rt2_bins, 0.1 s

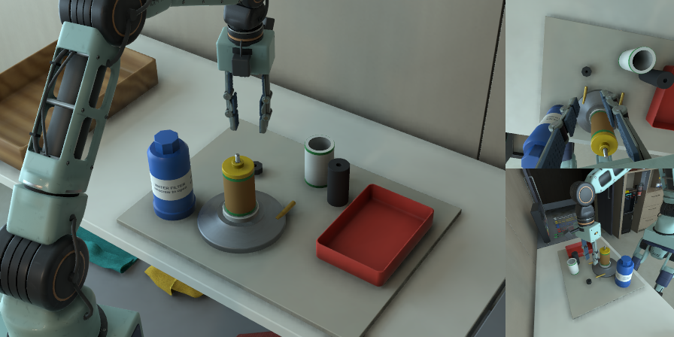R 575 -141 175, 0 1 -100, 8 -100 -1, 44. Base. Camera -664 -538 1116, 74 23 -63, 27 -96 -4

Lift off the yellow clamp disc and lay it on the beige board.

0 113 127 140 128 128 120 174 128 128 128
